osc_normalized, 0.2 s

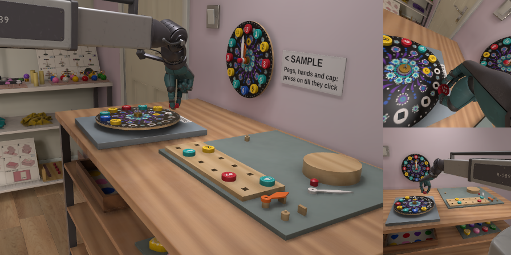R 760 246 95, -1 -1 -100, 71 70 -1, 23, tips 15 27 122, 24 65 123, 6 65 123, -8 29 64, -17 31 56. Base. Camera 137 -738 350, 55 79 -27, 82 -57 2

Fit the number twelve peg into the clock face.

[0.077, 0.234, -0.032, 0.006, 0.001, 0.436, 0.83, 0.000, 0.000, 0.000, 0.000, 0.000, 0.000, 0.000, 0.000, 0.000, 0.000, 0.000, 0.000, 0.000, 0.000, 0.000, 0.000, 0.000, 0.000]
